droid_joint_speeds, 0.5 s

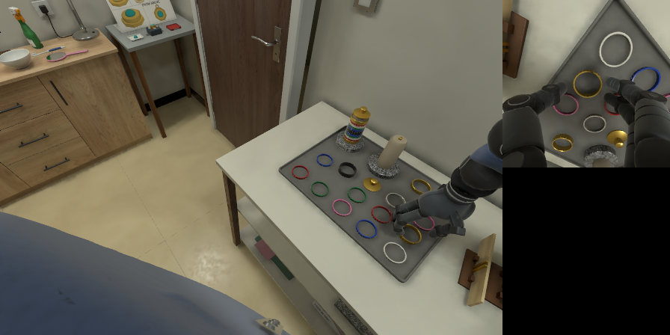R joints 106 29 -124 116 -61 1 59, 658 -119 52, 0 0 -100, -42 91 0, 67, tips 0 -46 176, 15 44 178, -15 44 178. Torso joints 693. Camera 116 44 704, 49 41 -77, 64 -77 -1

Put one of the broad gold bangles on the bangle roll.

[-0.04, -0.01, -0.02, -0.03, 0.02, -0.04, -0.02, 0.55, 0.000, 0.000, 0.000, 0.000, -0.003, 0.000, 0.000, 0.000, 0.000, 0.000]
